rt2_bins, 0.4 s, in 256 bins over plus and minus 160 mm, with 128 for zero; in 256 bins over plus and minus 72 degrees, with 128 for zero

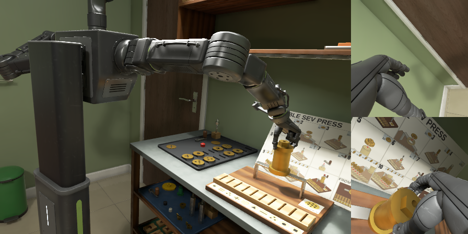R 389 -603 1025, -2 1 -100, 82 -57 -2, 58, tips 12 5 104, 20 76 105, 6 76 105, -8 35 49, -18 34 44. L 293 608 1242, 31 14 -94, -85 -40 -34, 81, tips 13 10 103, 18 -89 104, 3 -90 105, -11 -90 102, -24 -88 86. Base. Camera -476 -766 1304, 78 58 -24, 61 -79 6

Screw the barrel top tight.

0 128 128 129 127 128 94 117 128 128 128 128 128 128 128 128 128 128 129 127 128 128 128 128 128 128 128 128 128 0 128 128 128 128 128 128 128 128 128 128 128 128 128 128 128 128 128 128
